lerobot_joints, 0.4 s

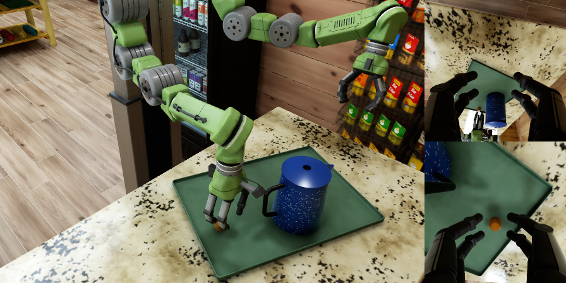R joints 13 12 64 26 135 127 -156, 585 -313 66, 0 0 -100, 13 -99 0, 42, tips 19 -29 146, 18 29 147, -18 29 146, -18 -29 147. L joints 10 37 44 34 138 153 -61, 648 214 191, 3 -34 -94, 100 8 0, 63, tips 18 40 146, 18 -39 146, -18 -39 146, -18 39 146. Torso joints 828. Base. Camera 962 -796 730, -54 60 -59, 74 68 2
{"right_j1.pos": 13.1, "right_j2.pos": 12.4, "right_j3.pos": 63.6, "right_j4.pos": 26.2, "right_j5.pos": 134.8, "right_j6.pos": 127.5, "right_j7.pos": -156.0, "right_grip.pos": 33, "right_thumb_x.pos": 18.7, "right_thumb_y.pos": -29.0, "right_thumb_z.pos": 146.4, "right_index_x.pos": 18.4, "right_index_y.pos": 28.9, "right_index_z.pos": 146.6, "right_middle_x.pos": -18.4, "right_middle_y.pos": 28.9, "right_middle_z.pos": 146.4, "right_ring_x.pos": -18.4, "right_ring_y.pos": -28.5, "right_ring_z.pos": 146.7, "left_j1.pos": 10.4, "left_j2.pos": 37.1, "left_j3.pos": 43.9, "left_j4.pos": 33.7, "left_j5.pos": 137.8, "left_j6.pos": 153.0, "left_j7.pos": -60.7, "left_grip.pos": 50, "left_thumb_x.pos": 18.4, "left_thumb_y.pos": 39.5, "left_thumb_z.pos": 146.4, "left_index_x.pos": 18.4, "left_index_y.pos": -39.3, "left_index_z.pos": 146.4, "left_middle_x.pos": -18.4, "left_middle_y.pos": -39.3, "left_middle_z.pos": 146.4, "left_ring_x.pos": -18.4, "left_ring_y.pos": 39.4, "left_ring_z.pos": 146.4, "t1.pos": 828.4, "forward.pos": 0.0, "left.pos": 0.0, "turn_left.pos": 0.0}

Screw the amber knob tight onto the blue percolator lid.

{"right_j1.pos": 13.0, "right_j2.pos": 12.6, "right_j3.pos": 62.7, "right_j4.pos": 26.5, "right_j5.pos": 135.3, "right_j6.pos": 126.7, "right_j7.pos": -155.4, "right_grip.pos": 33, "right_thumb_x.pos": 18.7, "right_thumb_y.pos": -28.5, "right_thumb_z.pos": 146.4, "right_index_x.pos": 18.4, "right_index_y.pos": 29.3, "right_index_z.pos": 146.7, "right_middle_x.pos": -18.4, "right_middle_y.pos": 29.3, "right_middle_z.pos": 146.5, "right_ring_x.pos": -18.4, "right_ring_y.pos": -28.9, "right_ring_z.pos": 146.8, "left_j1.pos": 10.4, "left_j2.pos": 37.1, "left_j3.pos": 43.9, "left_j4.pos": 33.7, "left_j5.pos": 137.7, "left_j6.pos": 153.0, "left_j7.pos": -60.7, "left_grip.pos": 50, "left_thumb_x.pos": 18.4, "left_thumb_y.pos": 39.8, "left_thumb_z.pos": 146.5, "left_index_x.pos": 18.4, "left_index_y.pos": -40.0, "left_index_z.pos": 146.0, "left_middle_x.pos": -18.4, "left_middle_y.pos": -40.0, "left_middle_z.pos": 146.0, "left_ring_x.pos": -18.4, "left_ring_y.pos": 40.0, "left_ring_z.pos": 146.0, "t1.pos": 828.4, "forward.pos": -0.1, "left.pos": 0.0, "turn_left.pos": 0.0}
